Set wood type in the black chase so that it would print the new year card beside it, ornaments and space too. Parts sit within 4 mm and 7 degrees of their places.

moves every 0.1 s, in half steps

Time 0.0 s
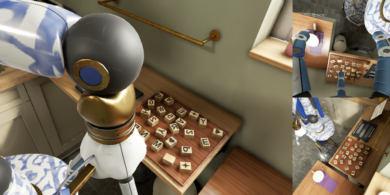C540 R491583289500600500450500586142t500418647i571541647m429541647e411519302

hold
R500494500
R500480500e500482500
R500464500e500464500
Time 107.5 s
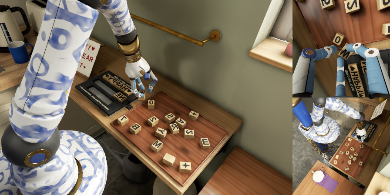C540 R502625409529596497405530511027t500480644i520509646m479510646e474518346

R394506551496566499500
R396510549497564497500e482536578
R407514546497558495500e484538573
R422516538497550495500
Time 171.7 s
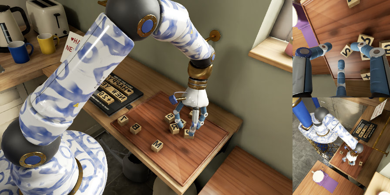C540 R545632365498594466504534594048t500468647i528516646m473516646e495529341

R510506495500502497500
R501502498
hold
R500500500500500500500
hold
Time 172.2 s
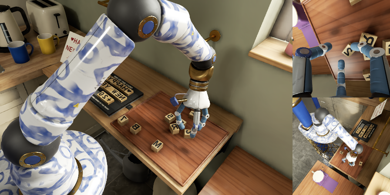C540 R546632365498594466505534594048t500468647i528516646m473516646e496529341

R500506500
R500514500
R500520500
R500522500
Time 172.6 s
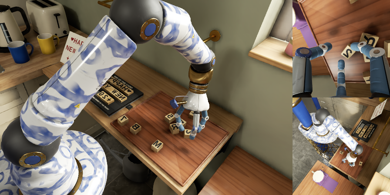C540 R546635365498594466505534594048t500468647i528516646m473516646e497530342

R500516500
R500508500t500503500i498499500m502499500
R500502500500498500500t500508500i493496500m507496500
R499500502t500512500i490494500m510494500
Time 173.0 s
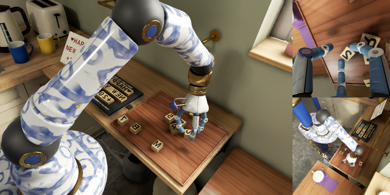C540 R546637365498594466504534594039t500473647i524514646m476514646e497531342

R500500503t500502500i498499500m501499500
R500500503t500503498i496497498m505497498
R500500503t500506498i492496497m508496497
hold
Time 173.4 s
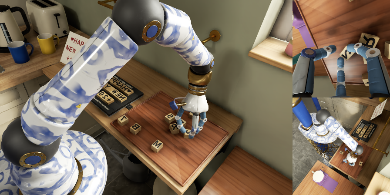C540 R546637366498594466504534594028t500480645i521510646m480510646e497532342

R499496502
R500492500m507498498
R500482500
R500472500
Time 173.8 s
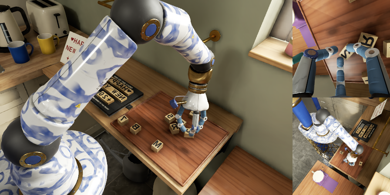C540 R546634366499594466504534594025t500483645i521510646m480509646e497531342

R500466500
R501468498
R501480498
R500492500
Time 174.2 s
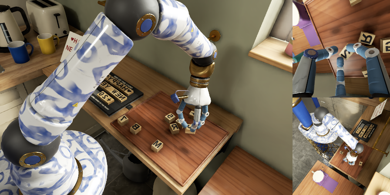C540 R546629366498594466504534594025t500483645i521510646m480509646e495529341

hold
hold
hold
R492496503501506498500
R479492511503514497500
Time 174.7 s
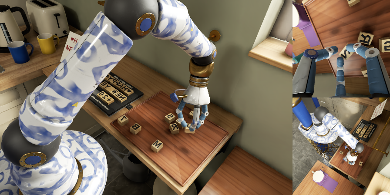C540 R545629366498594467507534594025t500483645i521510646m480509646e494528341

R451486526507530495500
R423484539511548491500
R397486554512564489500
R385490561514574491500
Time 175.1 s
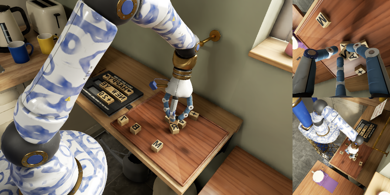C540 R528626376495597475543525587025t500483645i521510646m480509646e486522342

R378494566514580493500
R377496568514582496500
R378498569513580501500
R380500570511580502500
